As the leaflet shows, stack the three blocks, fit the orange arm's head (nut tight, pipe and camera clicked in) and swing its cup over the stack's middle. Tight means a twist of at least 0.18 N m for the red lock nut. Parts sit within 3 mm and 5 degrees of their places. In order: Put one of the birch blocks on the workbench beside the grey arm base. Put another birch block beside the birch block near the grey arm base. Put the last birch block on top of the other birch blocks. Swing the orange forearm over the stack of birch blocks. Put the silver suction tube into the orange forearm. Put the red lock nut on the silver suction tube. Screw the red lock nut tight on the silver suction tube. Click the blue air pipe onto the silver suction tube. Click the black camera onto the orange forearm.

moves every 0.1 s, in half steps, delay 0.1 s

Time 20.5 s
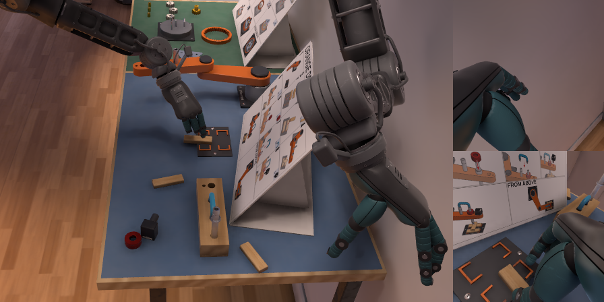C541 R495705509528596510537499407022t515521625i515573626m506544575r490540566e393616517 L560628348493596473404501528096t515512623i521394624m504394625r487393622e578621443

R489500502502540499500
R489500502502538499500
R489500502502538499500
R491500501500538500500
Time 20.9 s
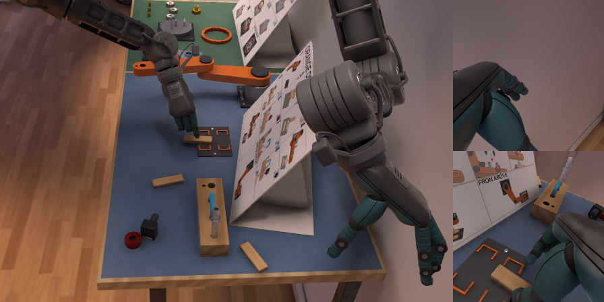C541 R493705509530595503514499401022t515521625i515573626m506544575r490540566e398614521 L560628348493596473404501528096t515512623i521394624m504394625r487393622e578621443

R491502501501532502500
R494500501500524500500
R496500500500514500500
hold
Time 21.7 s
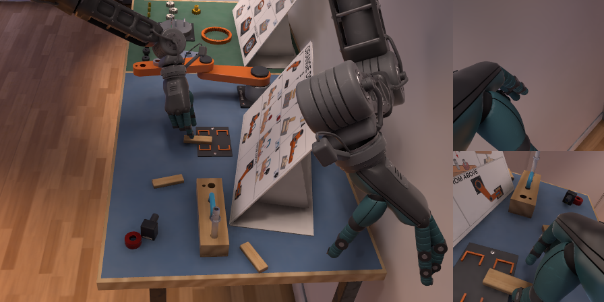C541 R492706509531595499497500400022t515521625i515573626m506544575r490540566e401614524 L560628348493596473404501528096t515512623i521394624m504394625r487393622e578621443

R501542502503492493500
R503534501
R503520501
hold
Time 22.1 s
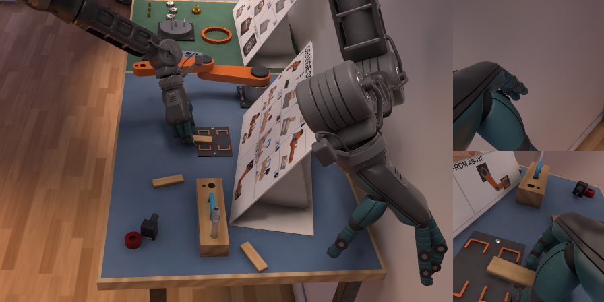C541 R493713510534594501500501400022t515521625i515573626m506544575r490540566e403617521 L561628348493596473404501528096t515512623i521394624m504394625r487393622e578621443

hold
R498500501
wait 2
Rt500507500i500494500
hold
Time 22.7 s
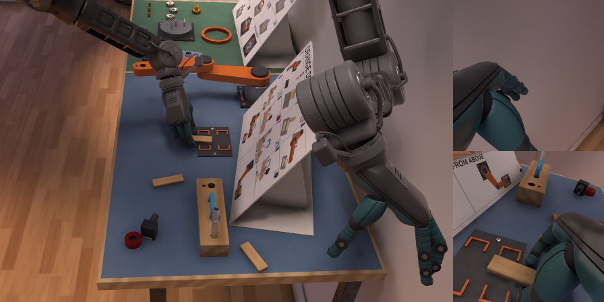C541 R492713510534594501500501400017t515524625i515570626m506544574r490540566e403617521 L560628348493596472404501528096t515512623i521394624m504394625r487393622e578621443

Rt500507500i500494500
Rt500506500i500494500
Rt500505500i501494500
Rt500501499i500497499
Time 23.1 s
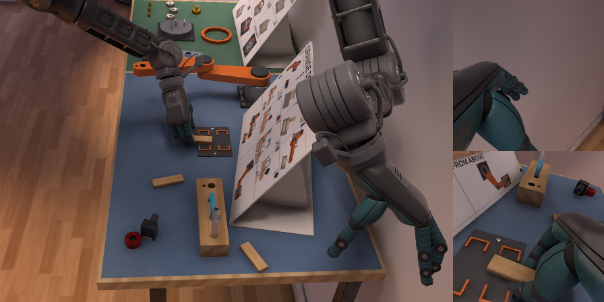C541 R492713510534594501500501400010t515529625i515565626m506544574r490540566e403617521 L560628348493596472404501528096t515512623i521394624m504394625r487393622e578621443

Rt500508497i501491497m500500499r500500499
Rt501515495i502485495m500500497r500500497
Rt502520494i503482494
Rt502519494m500500497r500500497
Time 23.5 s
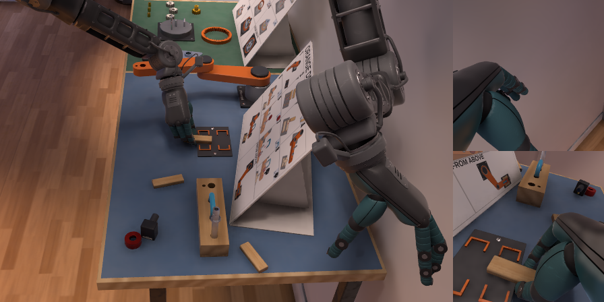C541 R492713510534594501500501400008t515530624i515564625m507544572r490540563e403617521 L560628348493596473404501528096t515512623i521394624m504394625r487393622e578621443

Ri503482494m500500497r500500497
Rm500500497r500500497
Rm500500497r500500497
hold
Rm500500497r500501498
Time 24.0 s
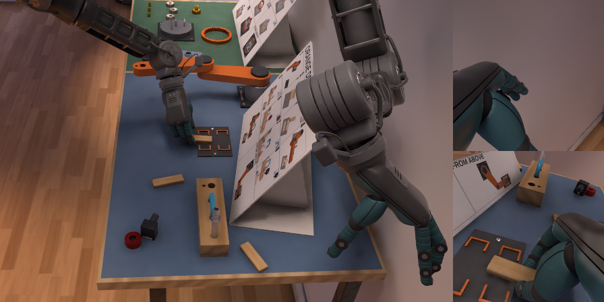C541 R492713510534594501500501400008t515531624i515564625m507544568r490540559e403617521 L560628348493596472404501528096t515512623i521394624m504394625r487393622e578621443

R500484500
R500456500500498500500m500500497r500501498
R504448500498490501500
R511464498496476505500m500501498r500501499
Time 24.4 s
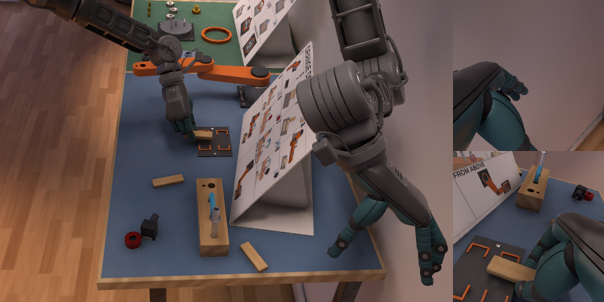C541 R493706510533594502503501400008t515531624i515564625m507544564r490541557e400614522 L560628348493596473404501528096t515512623i521394624m504394625r487393622e578621443

R517484497494466506500
R519494496494464506500
R518498499494464506500m500500499r500501499
R516500500494462506500
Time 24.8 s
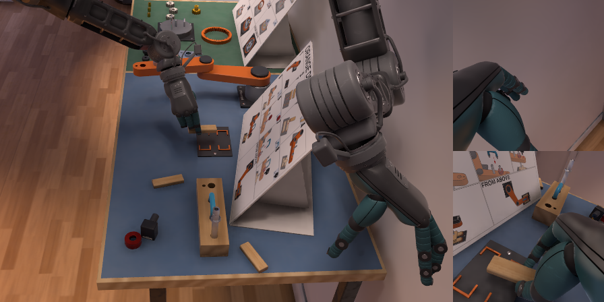C541 R496704510527596506530498405009t515531624i515564625m507545563r490543556e397615520 L560628348493596473404501528096t515512623i521394624m504394625r487393622e578621443

R518500499494462506500
R517500497496462505500
R518500499498462504500
R518500499498462504500e492514475
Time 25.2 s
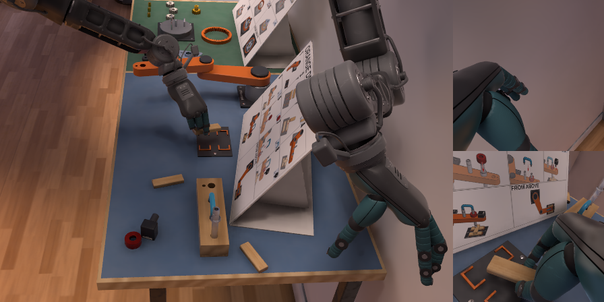C541 R499704509522597510552497415009t515531624i515564625m507545563r490543555e396617517 L560628348493596472404501528096t515512623i521394624m504394625r487393622e578621443

R518500499498464504500e494516471
R518498499497464502500
R518498499498462504500
R516500500498462504500
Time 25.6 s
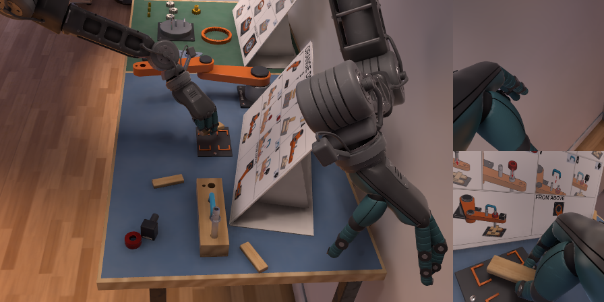C541 R503704509516598513573497431009t515531624i515564625m507545563r490543555e395620511 L560628348493596472404501528096t515512623i521394624m504394625r487393622e578620443

R517500497499462503500
R517502497501462502500
R519502496501462502500
R518500499501462502500
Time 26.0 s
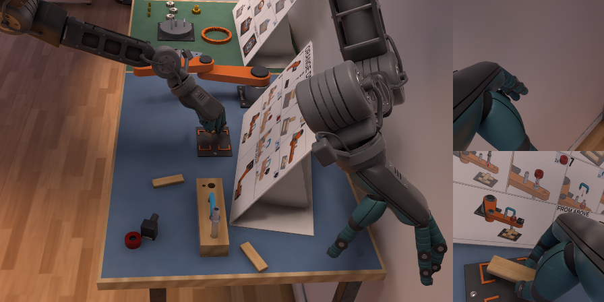C541 R506705509511598517588499453009t515531624i515564625m507545563r490543555e395626501 L560628348493596472404501528096t515512623i521394624m504394625r487393622e578620443

R519498500503462501500
R518500499503462501500
R518502499504462502500
R518502499504460502500
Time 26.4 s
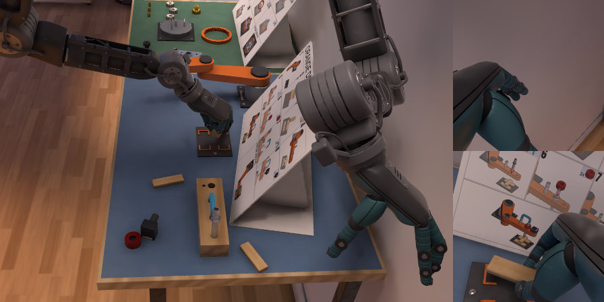C541 R510705509504598521598500481009t515531624i515564625m507545563r490543555e399631486 L560628348493596472404501528096t515512623i521394624m504394625r487393622e578620443

R518502499504462500500
R515506498504464500500
R514512501505468501500
R512520500503476501500
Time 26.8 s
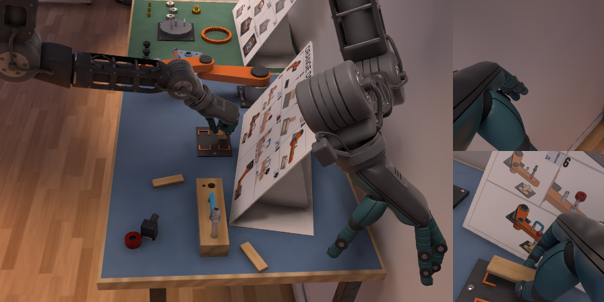C541 R512706509499597523600501503009t515531624i515564625m507545563r490543555e406635471 L560628348493596472404501528096t515512623i521394624m504394625r487393622e578620443

R507518500503484501500
R500510500
hold
R500500500
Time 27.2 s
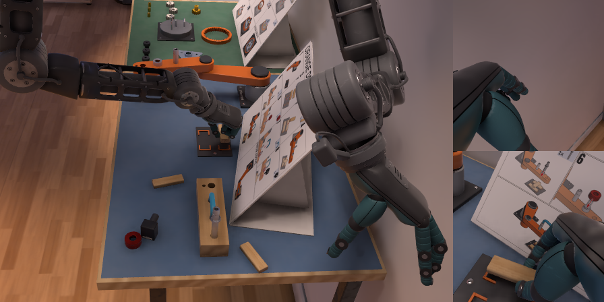C541 R513709509497597525599501510009t515531624i515564625m507545563r490543555e409635466 L560628348493596472404501528096t515512623i521394624m504394625r487393622e578620443

hold
R501504497500502500500
R500512493500504500500
R499516494t503518495
R501514497500502500500
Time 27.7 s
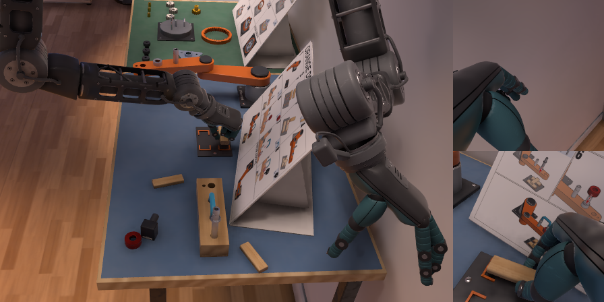C541 R513710508497597525600501509009t515531624i515564625m507545563r490543555e409635467 L560628348493596473404501528096t515512623i521394624m504394625r487393622e578620443

R501508502
R499504503
R499502503
R500502504501500502500
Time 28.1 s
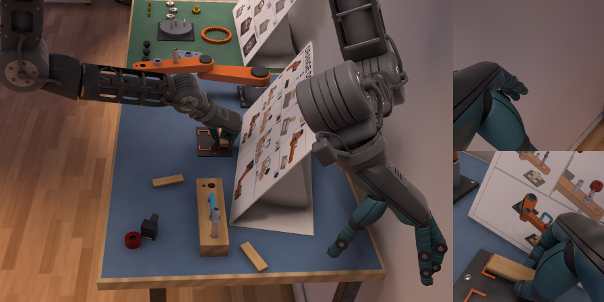C541 R513712508497597524600501508009t516531624i515564625m507545563r490543555e410636467 L560628348493596473404501528096t515512623i521394624m504394625r487393622e578620443

R500502504505500501500
R501504502510500501500
R499508498512500500500
R499510498513500502500
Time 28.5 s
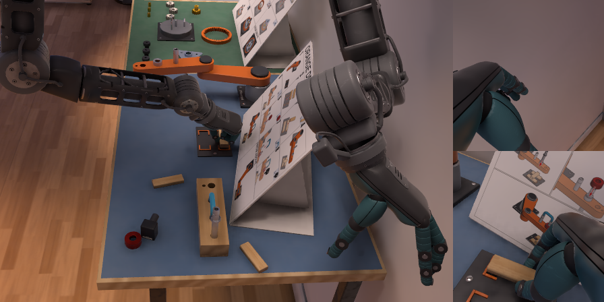C541 R513712508497595530600501508009t515531624i515564625m507545563r490543555e411636465 L560628348493596472404501528096t515512623i521394624m504394625r487393622e578620443

R499508498511500503500
hold
hold
hold
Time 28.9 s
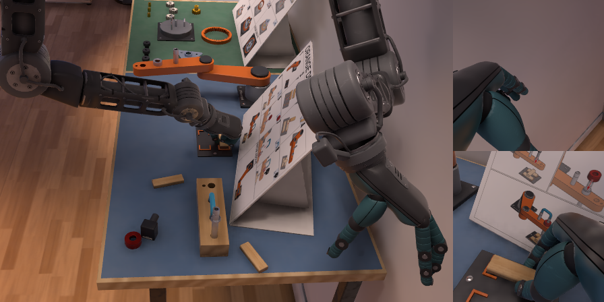C541 R513713508495594534600502508009t515530624i515564625m507545563r490543555e412635462 L560628348493596472404501528096t515512623i521394624m504394625r487393622e578620443

Rt501509497i501491497
Rt501500500i500499500
Rt500498500i500502500
Rt500496500i500504500
Rt500491500i500509500m500500502r500499503
Rt500490500i500509500m500499507r500499505
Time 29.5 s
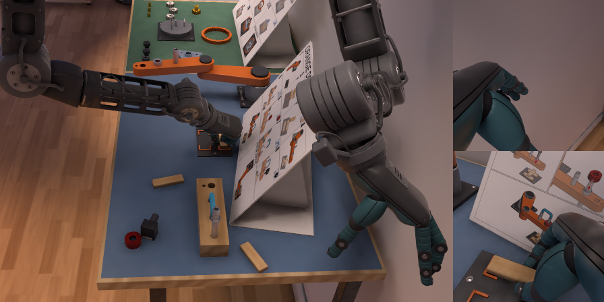C541 R513713508495594534600502508018t516525624i515571626m507545564r490542557e412636462 L561628348493596473404501528096t515512623i521394624m504394625r487393622e578620443

Rt499490500i500505500m500498507r500499505
Rt499493500i500501500m499499507r500499506
R499502498t499495500i500499500m499500505r500499505
Rr500499504
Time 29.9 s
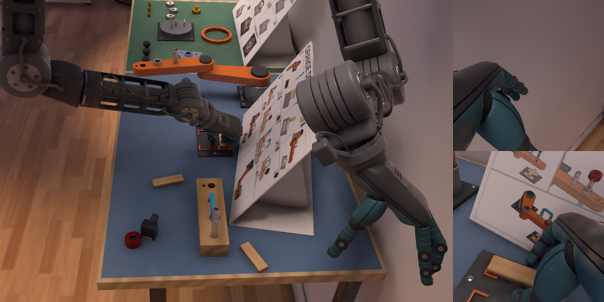C541 R513713508495594534600502508025t516518624i515574625m506543572r490541564e412636462 L561628348493596473404501528096t515512623i521394624m504394625r487393622e578620443

R493490492500506500500t499498500i500499500
R483468482499516498500m500500501
R472458473501526497500t499502500
R464472463500534500500t500504500
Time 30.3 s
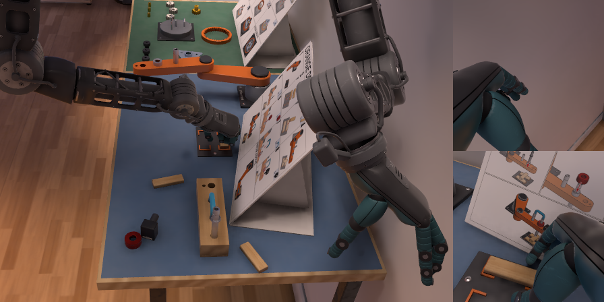C541 R509707504500594535600501495026t515518624i515574625m506543574r490540566e404634466 L560628348493596473404501529096t515512623i521394624m504394625r487393622e578620443

R463488457500540500500
R460494456500542500500e436476552
R460494456500540500500
R460494456499540498500
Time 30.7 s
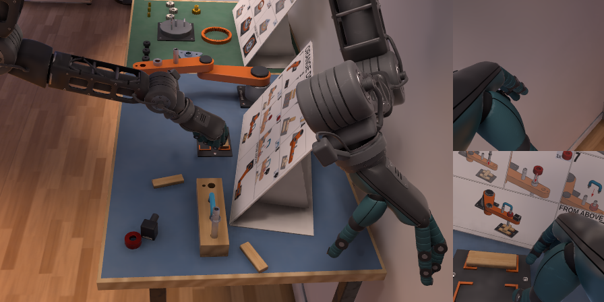C541 R502706496508594533596502471023t515520624i515573625m506543574r490540566e391629476 L560628348493596473404501529096t515512623i521394624m504394625r487393622e578621443

R463492457499542498500
R459494459498542501500
R460494456498540501500
R460494456498540501500
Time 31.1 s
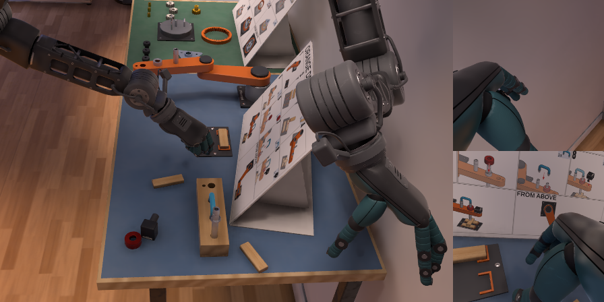C541 R495705487518594529583501445023t515520624i515573625m506543574r490540566e383623489 L560628348493596473404501529096t515512623i521394624m504394625r487393622e578621443

R460494456500540500500
R459494459500542500500
R459496459498542501500e494466569
R462494460497540499500e503468568
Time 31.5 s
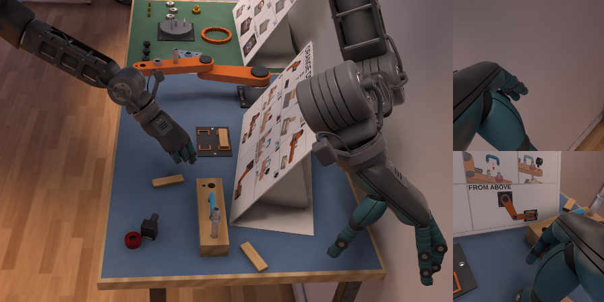C541 R487703479525594523564501423023t515520624i515573625m506543574r490540566e380616503 L560628348493596473404501529096t515512623i521394624m504394625r487393622e578621443

R461498458497540499500
R461500458500540500500
R467506464500536500500
R475514473498528501500
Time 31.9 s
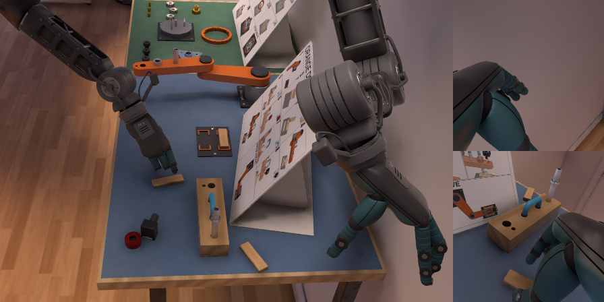C541 R479703470531594515542501409023t515520624i515573625m506543574r490540566e384610515 L560628348493596473404501529096t515512623i521394624m504394625r487393622e578621443

R485516486498516501500
R494510494
R498504497500502500500
hold
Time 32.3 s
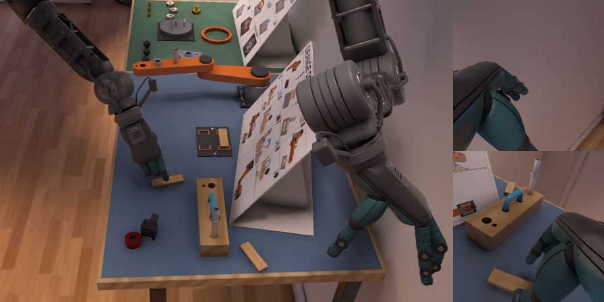C541 R477705468531594512535500406023t515520624i515573625m506543574r490540566e387609519 L560628348493596472404501528096t515512623i521394624m504394625r487393622e578621443

hold
hold
R508504502496500512500
R516512504492498521500
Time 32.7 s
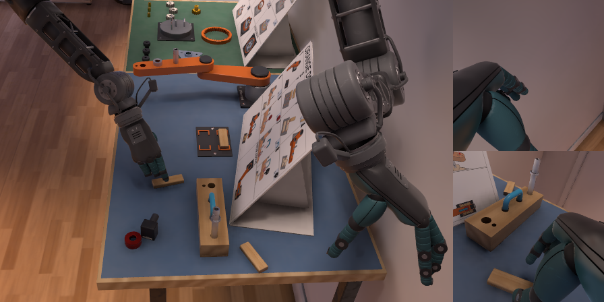C541 R478706468527596510535500406023t515520624i515573625m506543574r490540566e388610520 L560628348493596472404501528096t515512623i521394624m504394625r487393622e578621443

R524522509493498523500e548516518
R516530507493498520500e545516513
R507532503496500512500e535514507
R504530502499500505500
